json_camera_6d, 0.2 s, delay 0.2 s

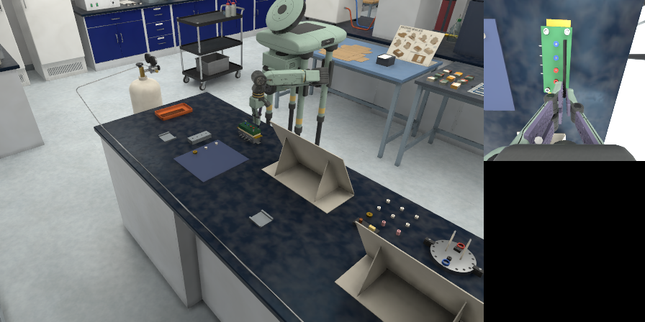R 87 -223 1936, 0 83 56, 75 -37 55, 4. Base. Camera 1027, 0 -83 -56
{"arm": {"position": [0.087, -0.223, 1.936], "rotation": [-0.663, -0.421, 0.619, 0.749, -0.373, 0.548], "gripper": 0.004}, "base": [0.000, 0.000, 0.000]}

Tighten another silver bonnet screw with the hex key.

{"arm": {"position": [0.086, -0.218, 1.935], "rotation": [-0.938, -0.195, 0.286, 0.346, -0.527, 0.776], "gripper": 0.000}, "base": [0.000, 0.000, 0.000]}
